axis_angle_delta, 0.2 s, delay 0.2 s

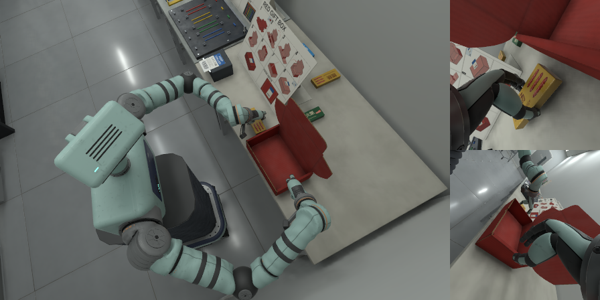R 551 -179 983, 18 17 -97, 0 99 17, 26, tips 13 20 104, 17 59 106, 3 59 105. L 537 183 879, -2 26 -96, -99 -10 0, 47, tips 13 -10 104, 18 -70 105, 4 -70 105. Base. Camera 350 -337 1859, 1 40 -92, 95 -29 -11

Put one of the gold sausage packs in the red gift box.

right position: -0.1 0.0 0.1; rotation: 0.60 -0.80 -0.04 0.1; gripper: 2.6; thumb: 0.0 0.0 0.0; index: 0.0 0.0 0.0; middle: 0.0 0.0 0.0
left position: -0.8 -2.2 7.7; rotation: -0.02 -0.03 -1.00 4.5; gripper: 3.1; thumb: 0.1 -1.3 -0.2; index: 0.0 1.1 -0.1; middle: 0.0 0.6 -0.1
base: 0.0 0.0 0.0
